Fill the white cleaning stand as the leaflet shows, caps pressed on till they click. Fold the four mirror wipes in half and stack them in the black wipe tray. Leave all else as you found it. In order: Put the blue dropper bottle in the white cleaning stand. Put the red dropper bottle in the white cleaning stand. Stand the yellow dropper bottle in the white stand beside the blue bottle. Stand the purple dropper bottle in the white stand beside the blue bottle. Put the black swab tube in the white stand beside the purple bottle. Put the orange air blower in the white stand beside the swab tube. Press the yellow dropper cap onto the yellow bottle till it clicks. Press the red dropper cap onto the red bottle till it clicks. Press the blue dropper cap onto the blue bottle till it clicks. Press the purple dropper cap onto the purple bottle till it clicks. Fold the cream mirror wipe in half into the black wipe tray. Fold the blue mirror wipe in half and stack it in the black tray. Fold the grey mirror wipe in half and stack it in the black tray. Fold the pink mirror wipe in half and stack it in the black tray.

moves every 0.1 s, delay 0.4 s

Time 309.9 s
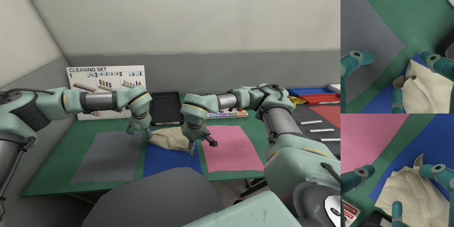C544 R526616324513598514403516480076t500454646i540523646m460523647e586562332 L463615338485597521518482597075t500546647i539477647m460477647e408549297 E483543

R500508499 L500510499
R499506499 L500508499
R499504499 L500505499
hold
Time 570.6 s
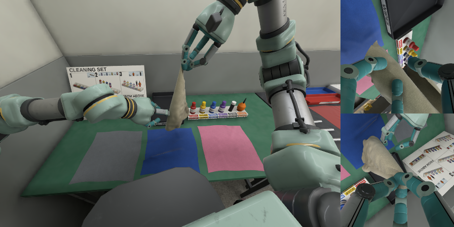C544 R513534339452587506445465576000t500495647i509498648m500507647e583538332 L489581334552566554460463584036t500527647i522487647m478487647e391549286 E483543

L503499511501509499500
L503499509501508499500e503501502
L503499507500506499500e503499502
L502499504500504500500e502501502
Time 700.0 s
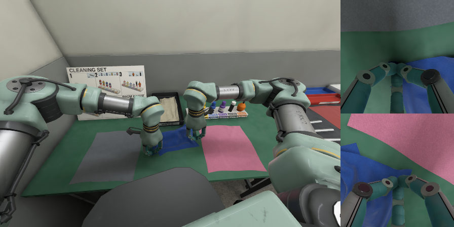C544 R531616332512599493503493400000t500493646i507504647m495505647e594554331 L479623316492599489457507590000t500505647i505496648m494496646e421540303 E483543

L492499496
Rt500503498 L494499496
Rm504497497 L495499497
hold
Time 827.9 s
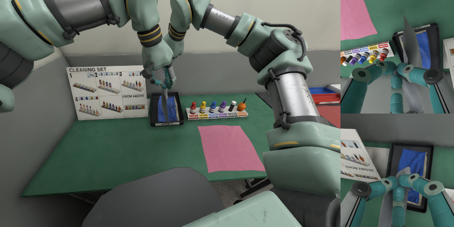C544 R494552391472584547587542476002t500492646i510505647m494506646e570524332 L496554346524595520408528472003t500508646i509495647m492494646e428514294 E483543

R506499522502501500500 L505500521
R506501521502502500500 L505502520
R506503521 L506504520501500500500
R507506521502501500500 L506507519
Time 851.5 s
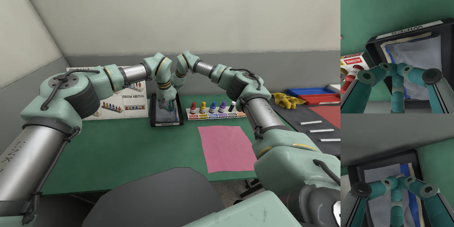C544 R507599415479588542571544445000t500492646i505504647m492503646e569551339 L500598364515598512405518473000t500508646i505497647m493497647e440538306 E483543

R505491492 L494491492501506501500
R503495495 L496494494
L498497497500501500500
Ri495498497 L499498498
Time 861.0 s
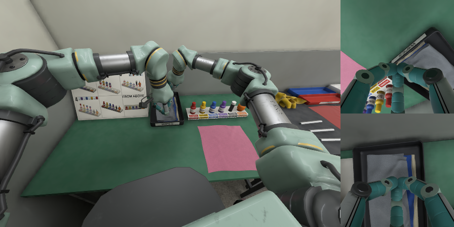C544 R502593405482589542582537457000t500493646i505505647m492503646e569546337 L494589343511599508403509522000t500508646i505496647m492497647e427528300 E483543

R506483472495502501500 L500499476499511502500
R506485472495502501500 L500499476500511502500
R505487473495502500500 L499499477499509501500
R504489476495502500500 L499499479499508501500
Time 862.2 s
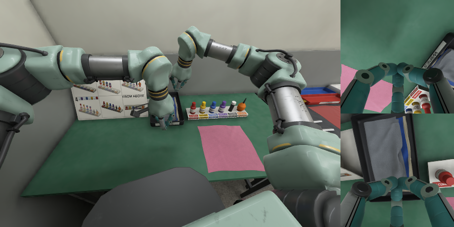C544 R507581383483594529579530446000t500493646i505505647m492503646e578537334 L494589325508600504414505551000t500508646i505496647m492497647e423525298 E483543

R499498499
R498498499
Rt500504499
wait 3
R500499499 B500500499
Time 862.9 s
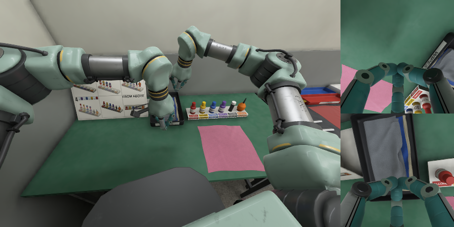C544 R507581383484594528579530446000t500493646i505505647m492503646e578537334 L494589325508600504414505551000t500508646i505496647m492497647e423525298 E483543

B500500489
B500500472
B500500455
L501498498 B500500446
B500500444
R499498498 B500500451
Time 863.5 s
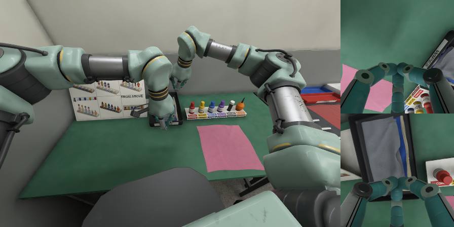C544 R511581383485595529578530444000t500493647i505505647m492504647e581537332 L496589325508600504415505553000t500508646i505496647m492497647e426525300 E483543

B500500466
B500500484
hold
hold
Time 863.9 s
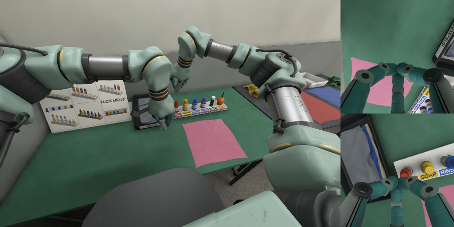C543 R516578385485594529576530443000t500493647i505505647m492504647e584534332 L500586327508600503417505555000t500508646i505496647m492497647e428522304 E483543

hold
hold
R501498496499502500500t500503498i497497498m504499498 L501499498m504502498
R500498493498505501500t500491501i507503501m494505501 L502499497t500508501i506496501m494496500
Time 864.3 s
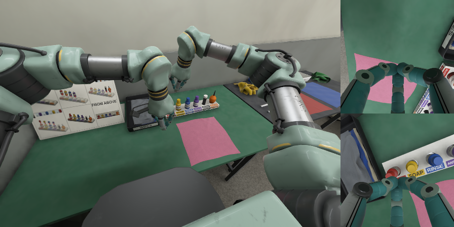C543 R509580384484594529579530446000t500493647i505505647m492504647e579536333 L495588325508600504415505552000t500508646i505496647m492497647e424524299 E483543

R500499489496509502500t500474502i527514502m475515502 L503499495500501500500t500529502i526484502m475485502
R501499486495512502500t500459501i539522501m463522501 L506498493t500539501i538477501m464479501
R502500483494515502500t500468499i534519499m468519499 L508498492t500529499i533481499m468481499
R502500482493517502500t500478498m481511498 L509499492500501500500t500519498
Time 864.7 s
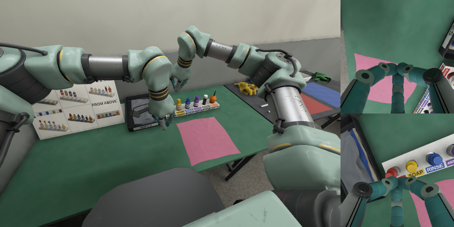C543 R510580383484595528577529444002t500492646i506506647m491504647e580536333 L496588325508600504415505552001t500509646i506495647m492497647e425524299 E483543

R502500482493518503500t500491499i508504498 L510499492
R502500482492518503500m498501499 L510499492500501500500i503499499
R502501482492518503500 L511499492499501500500m499499500
R502501483492518503500 L511499492499502500500
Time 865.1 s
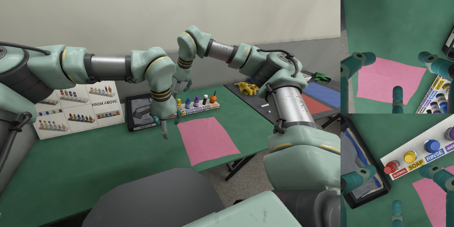C543 R511580378486596524565527429084t500452647i543526648m456525647e581536333 L499588323508600503415505553081t500547647i542474648m457476647e427524299 E483543

R502502483492518503500i499499500m501500500 L511499492i500501500m501500500
R502502484493517503500 L511499491
R501503484493517502500 L512499491500501500500
R501503484494518501500 L513500491500501501500
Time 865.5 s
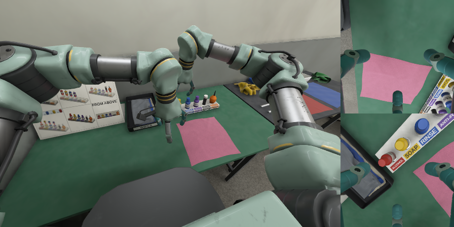C543 R511581372487598518547522414089t500448647i546527647m455526647e582537333 L503588321508600503416505554089t500552647i545473647m454474646e431524300 E483543

R501504484495519500500 L513501492500501501500
R501505485496519500500 L513502493500501501500
R500507485496519499500 L513504493500501501500
R500509485496519499500 L514505493500501501500
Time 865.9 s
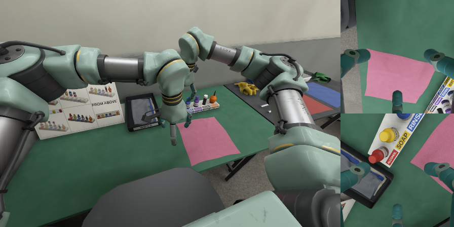C543 R512582366487598512526515405088t500448647i545526647m455526647e583539333 L507588318507600502417505555088t500552647i545474647m455474646e434524301 E483543

R500511486496519499500 L514506493500501501500
R500512486496519499500 L515507493500501501500
R501513487496519499500 L516508492500501501500
R500514487496519499500 L516510492500501502500
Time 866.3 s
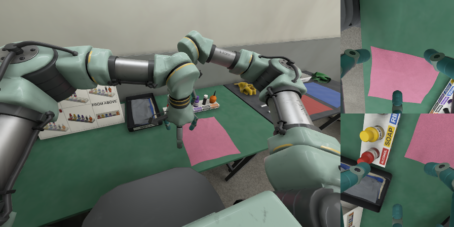C543 R513585361490599510503510401088t500448647i545526647m455526647e583541333 L512590316506600502417504556088t500552647i545474647m455474646e440524302 E483543

R501516488496519499500 L517511492
R500517489496519499500 L517512491499501501500
R501518491497517499500 L518513490499501501500
R501520492498516499500 L519516489499500502500
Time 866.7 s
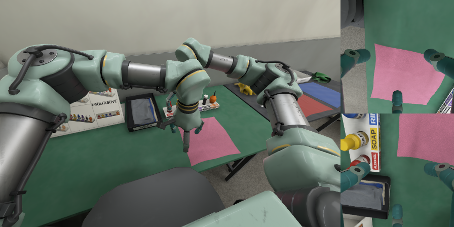C543 R513590357493600507480505402088t500448647i545526647m455526647e583545333 L518593314504600501418503557088t500552647i545474647m455474646e446526303 E483543

R501524493498514499500 L520520488499500502500
R501528493498512499500 L521524488498500502500
R501528495498510499500 L520526488498500502500
R501526495499509499500 L518525489499499502500
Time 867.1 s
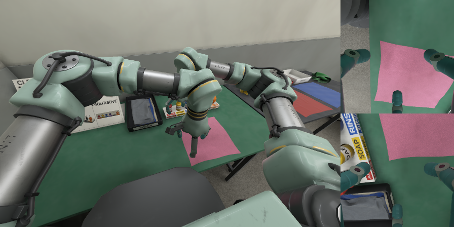C543 R514597354496600504459502409088t500448647i545526647m455526647e583550334 L524598311502600500418502558088t500552647i545474647m455474646e454529303 E483543

R501520497499507499500 L514519491e517523502
R501514497500505500500 L510513493500499501500e511523502
R500507498500503500500 L505506495e506518502
hold
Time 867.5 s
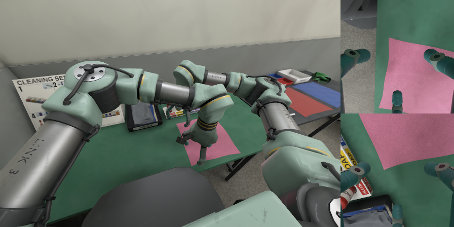C543 R514607352497600502447500415088t500448647i545526647m455526647e583557334 L531608307499600498418501558088t500552647i545474647m455474646e463535304 E483543

L500499498
hold
hold
hold
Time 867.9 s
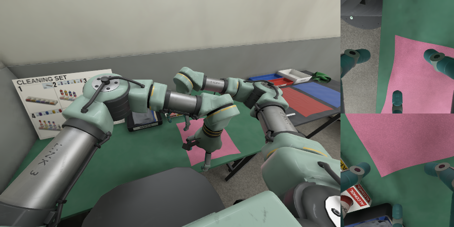C543 R514611352498600502443500418088t500448647i545526647m455526647e583559334 L534611305498600498418500557088t500552647i545474647m455474646e466541304 E483543

hold
L499500499
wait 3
Li491506500m509505500
Li488508500m510505502
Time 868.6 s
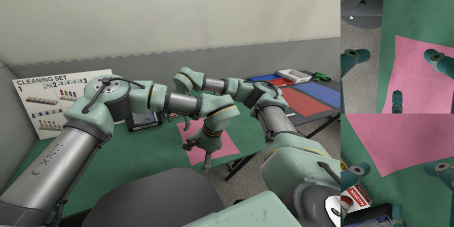C543 R514611352498600502443500418088t500448647i545526647m455526647e583560334 L534611306498600498418500557088t500552647i545474647m455474646e466541305 E483543

Li488507500m507503503
Li489506500m507504503
Li490506500m507504503
Lm509505501
Lm510506500
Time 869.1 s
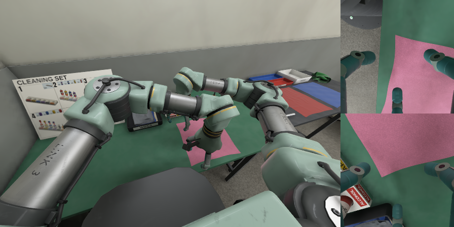C543 R514611352498600502443500418088t500448647i545526647m455526647e583560334 L534612306498600498418500557074t500552647i535480647m463478648e466541305 E483543

Lm511507499
Lm511507499
Lm511507498
Lm511506497
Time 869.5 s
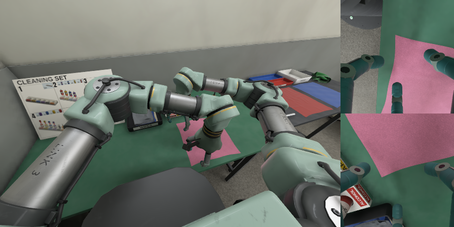C543 R514611352498600502443500418088t500448647i545526647m455526647e583560334 L534611306498600498418500557060t500552647i525486647m471483650e466541305 E483543

Lm510506497
hold
Ri491494500m509494500 Lm504502499
Ri490494502m512493501
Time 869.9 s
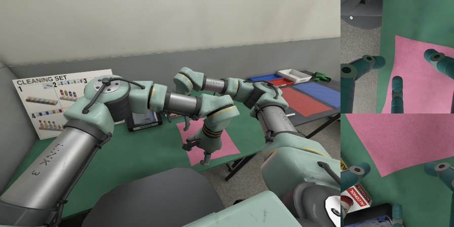C543 R514611352498600502443500418088t500448647i545526647m455526647e583560334 L534611306498600498418500557050t500552647i525486647m484491649e466541305 E483543

Ri494496503m512493500
Ri493496503m511493500
Ri492495502m510494500
Rt500501500i490494501
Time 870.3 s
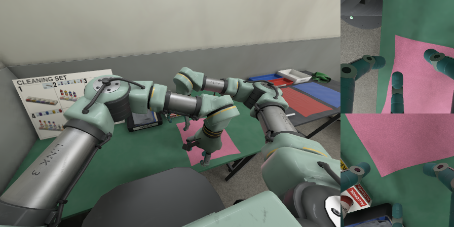C543 R514611352498600502443500418079t500448647i539522647m462522647e583560334 L534611306498600498418500557044t500552647i525486647m491495647e466541305 E483543

Ri489494500
Ri488493499
Ri488493498
Ri488493497
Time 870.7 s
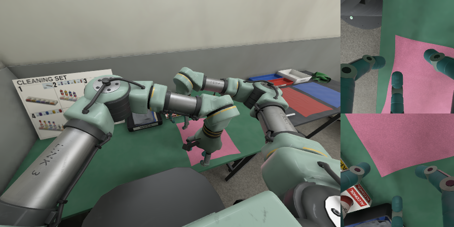C543 R514611352498600502443500418063t500448647i531517651m474515647e583560334 L534611306498600498418500557044t500552647i525486647m491495647e466541305 E483543

Ri488493497
hold
hold
hold
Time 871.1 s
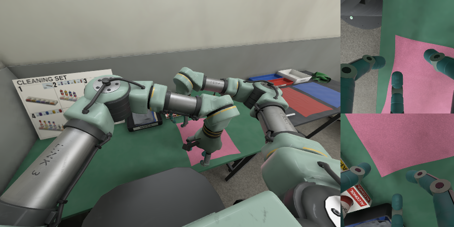C543 R514611352498600502443500418051t500448647i517510649m475514647e583560334 L534611306498600498418500557044t500552647i525486647m491495647e466541305 E483543

L499501499500501500500e500507501
L499504499e499512502
L500508499e499516502
L500511499e500519502
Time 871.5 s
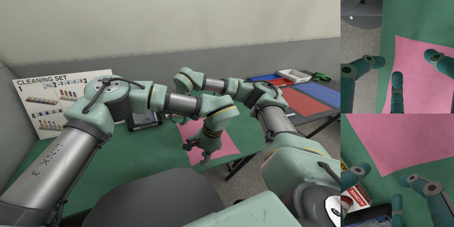C543 R514611352498600502443500418044t500448647i509505647m475514647e583560334 L534611306498600498418500557044t500552647i525486647m491495647e466541305 E483543

L500514499e500524502
L500515499e499526502
Re499503500 L500515499e500522500
L499514499500501500500e500518501
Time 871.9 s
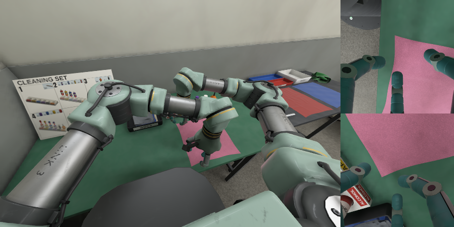C543 R514612352498600502443500418044t500448647i508505647m475514647e583560334 L534615306498600498418500558044t500552647i525486647m491495647e466546305 E483543

Re500506500 L499511499e500515500
L499505499e500510500
L500502499
hold
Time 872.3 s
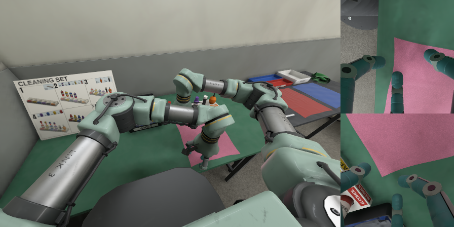C543 R515613352498600502443500418044t500448647i508505647m475514647e583562334 L534622306498600497418500558044t500552647i525486647m491495647e465555306 E483543

hold
hold
L499499498
L499500498
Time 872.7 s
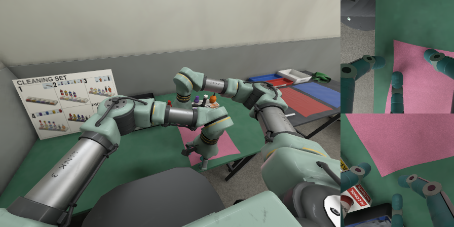C543 R514611352498600502443500418044t500448647i508505647m475514647e583561334 L534622306498600497419500558044t500552647i525486647m491495647e465556306 E483543

L499502498
L499503499
L499504499
L498503499
L498503499
hold
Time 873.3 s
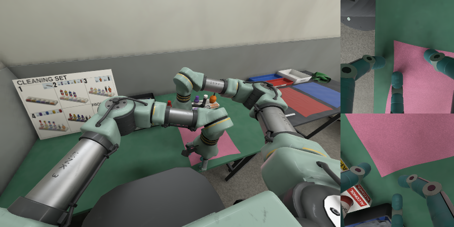C543 R514611352498600502443500418044t500448647i508505647m475514647e583560334 L534623306498600497419500558044t500552647i525486647m491495647e465557306 E483543

L498503498
hold
hold
Lt500482500i499499499
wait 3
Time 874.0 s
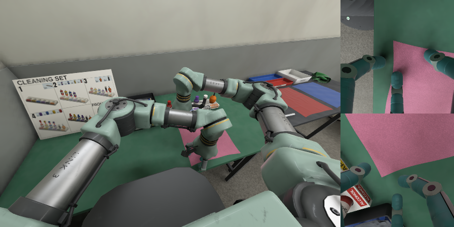C543 R514611352498600502443500418044t500448647i508505647m475514647e583561334 L534624306499600498419500558044t500552647i525486647m492495646e465557306 E483543

Li501500501
hold
hold
Li500501500
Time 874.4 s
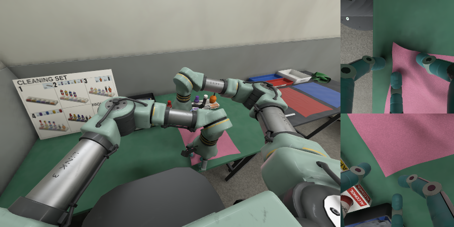C543 R515611352498600502443500418044t500448647i508505647m475514647e583561334 L534623306498600498419500558035t500538647i524485646m492494646e465557306 E483543

hold
hold
Lt500486501
hold
Lt500486501
Lt500484499
Lt500482497
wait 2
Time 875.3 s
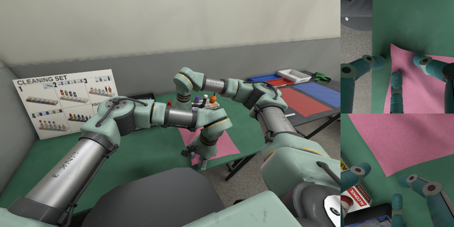C543 R514611352498600502443500418044t500448647i508505647m475514647e583561334 L533623307497600499419498558032t500534649i525486647m491495646e466556306 E483543

hold
hold
hold
Lt500483497
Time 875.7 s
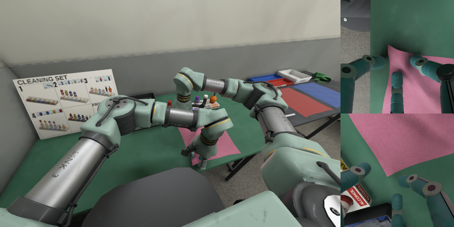C543 R515611352498600502443500418044t500448647i508505647m475514647e584561334 L533623307496600499419497558029t500528650i525486647m491495647e466556306 E483543

hold
hold
Lt500486497
hold
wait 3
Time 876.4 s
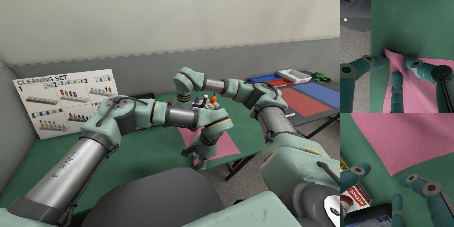C543 R515611352498600502443500418044t500448647i508505647m475514647e584561334 L533623307496600499418497558025t500523650i525486647m491495647e466556306 E483543

hold
L503505495
L503504495
hold
L502503496
L502502496t500489497
Lt500489497
L501501496t500490497
Lt500491497
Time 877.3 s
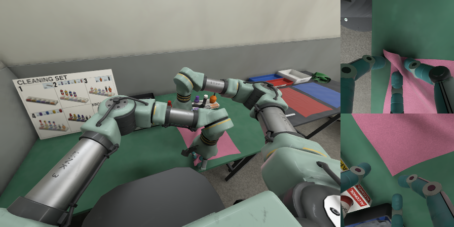C543 R515611352498600502443500418044t500448647i508505647m475514647e584561334 L534623306497600499419498558022t500519650i525486647m491495647e466556306 E483543

Lt500493498
hold
hold
hold
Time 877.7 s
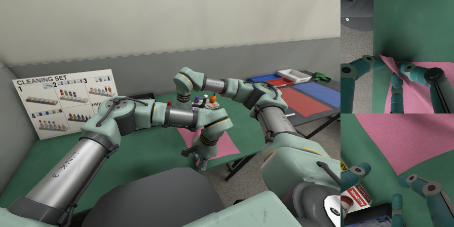C543 R515611352498600502443500418044t500448647i508505647m475514647e583560334 L534623306498600498419499558016t500509647i525486647m491495646e466557306 E483543

Lt500492496m505504498
Lt500495497
Lt500497498
hold
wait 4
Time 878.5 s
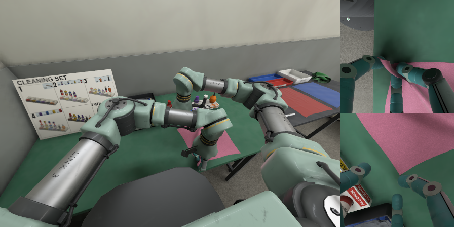C543 R515611352498600502443500418044t500448647i508505647m475514647e583560334 L534623306498600497419500558015t500508647i525486647m492494647e465557306 E483543

hold
R500500495500498500500
R502501491500497500500
R503503486500495500500
R504504483500493500500
R504507482500491500500
R504510483500490500500
R503512486500490500500
R502513491500491500500
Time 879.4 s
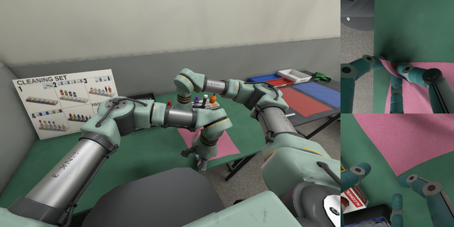C543 R515612349497600502446500416044t500448647i508505647m475514647e585561333 L534623306498600497419500558015t500508647i525486647m492494647e465557306 E483543

R500513495
R500513497
R499511498
R499507499
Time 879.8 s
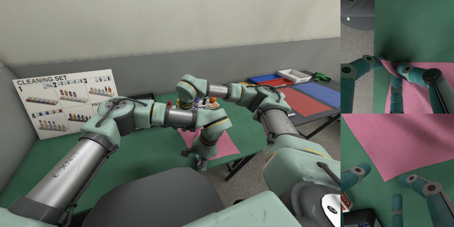C543 R517616344497600501457500410044t500448647i508505647m475514647e587564332 L534623306498600497419500558015t500508647i525486647m492494647e465557306 E483543

R499504499
hold
hold
hold
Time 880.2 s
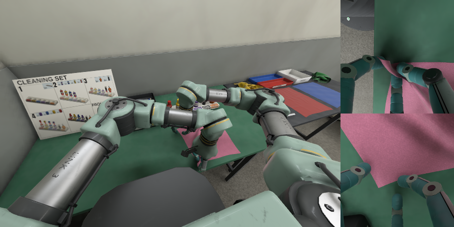C543 R517621343497600501460500408044t500448647i508505647m475514647e587566331 L534623306498600497419500558015t500508647i525486647m492494647e465557306 E483543

R500499499
R500500499
R500501499
R499502499
R499503499
R499503499
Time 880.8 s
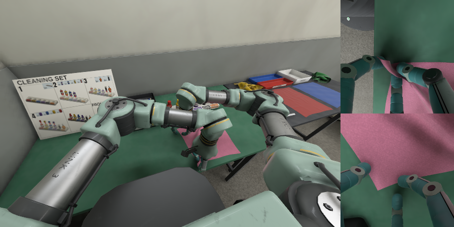C543 R517622343497600501460500408044t500448647i508505647m475514647e587567331 L534623306498600497419500558015t500508647i525486647m492494647e465557306 E483543

R500502499
R500502499
hold
R499502499
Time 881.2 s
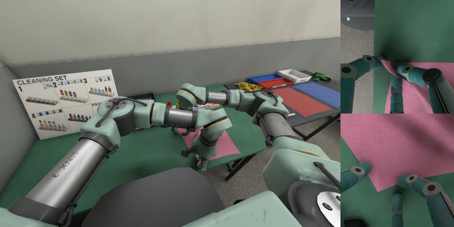C543 R517623343497600501460500408044t500448647i508504647m475514647e587567331 L534623306498600497419500558015t500508647i525486647m492494647e465557306 E483543

Rm500500499
Rm501500499
hold
Rt500512500
Rt500518500
hold
Rm499500500
hold
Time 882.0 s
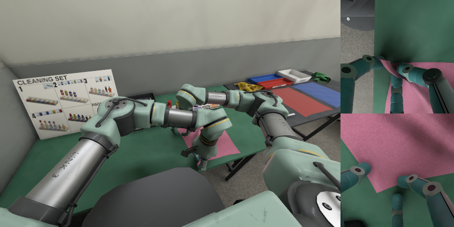C543 R517623343497600501460500408042t500450647i508504646m476514646e587568332 L534623306498600498419500558015t500508647i525486647m492494647e465557306 E483543

hold
hold
hold
hold
hold
